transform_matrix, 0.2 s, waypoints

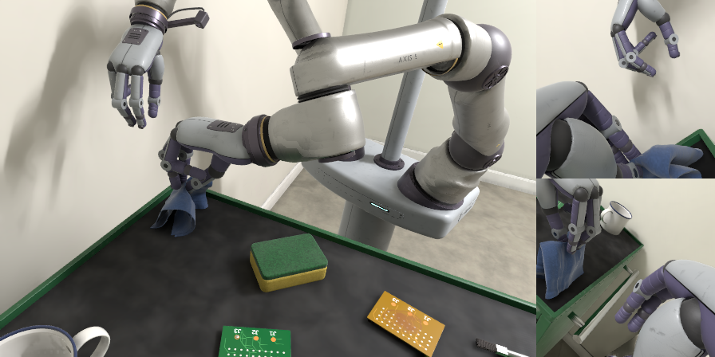R 628 -192 1072, 7 5 -100, 84 53 9, 37, tips 17 25 137, 25 78 138, 5 78 138, -11 31 88. L 666 -15 1037, 26 -40 -88, -36 81 -47, 0, tips 16 -39 137, 23 -56 138, 5 -55 137, -11 -29 79. Camera 912 392 1354, -61 -57 -55, -71 70 7
right matrix: -0.533 0.843 0.072 0.628 0.846 0.530 0.051 -0.192 0.005 0.089 -0.996 1.072; gripper: 0.037; thumb: 0.017 0.025 0.137; index: 0.025 0.078 0.138; middle: 0.005 0.078 0.138; ring: -0.011 0.031 0.088
left matrix: -0.897 -0.357 0.261 0.666 -0.436 0.808 -0.395 -0.015 -0.070 -0.469 -0.881 1.037; gripper: 0.000; thumb: 0.016 -0.039 0.137; index: 0.023 -0.056 0.138; middle: 0.005 -0.055 0.137; ring: -0.011 -0.029 0.079

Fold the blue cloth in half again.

right matrix: -0.532 0.843 0.072 0.628 0.846 0.530 0.051 -0.192 0.004 0.088 -0.996 1.072; thumb: 0.017 0.026 0.136
left matrix: -0.898 -0.356 0.259 0.658 -0.435 0.809 -0.395 0.004 -0.069 -0.467 -0.881 1.015; thumb: 0.017 -0.045 0.136; index: 0.023 -0.051 0.136; middle: 0.005 -0.054 0.137
